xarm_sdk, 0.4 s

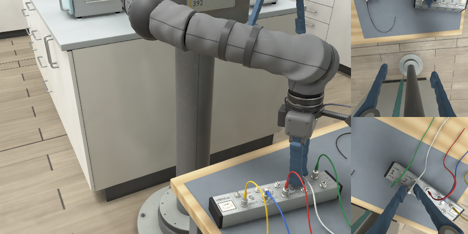R 694 -131 56, 7 5 -100, 58 -82 0, 20. L 416 2 262, 0 0 -100, -24 -97 0, 124. Camera 1103 -607 546, -77 37 -52, 43 90 -1
right.set_servo_cartesian([693.9, -130.7, 56.5, -180.0, -5.1, 35.3])
right.set_gripper_position(140)
left.set_servo_cartesian([416.0, 2.1, 262.0, 179.9, 0.0, -13.8])
left.set_gripper_position(850)

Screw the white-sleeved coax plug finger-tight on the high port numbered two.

right.set_servo_cartesian([693.9, -130.3, 56.2, -179.9, -4.9, 41.3])
right.set_gripper_position(2)
left.set_servo_cartesian([416.0, 2.2, 262.0, 179.9, 0.0, -13.8])
